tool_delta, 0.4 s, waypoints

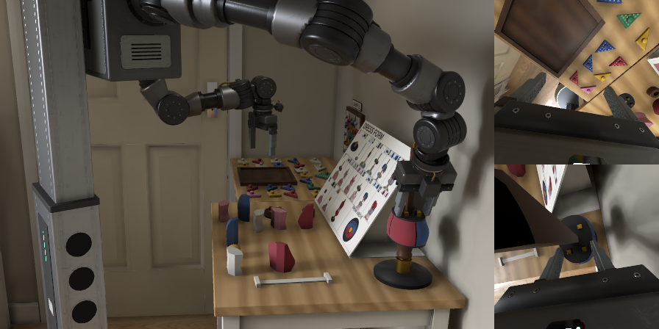R 361 386 1056, -3 91 42, 100 0 7, 52. L 54 414 1724, 0 100 0, 53 0 -85, 110. Base. Camera 556, 0 26 96, 100 -1 0

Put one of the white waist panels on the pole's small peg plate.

R500499496500500501495 L500500500 B500500500
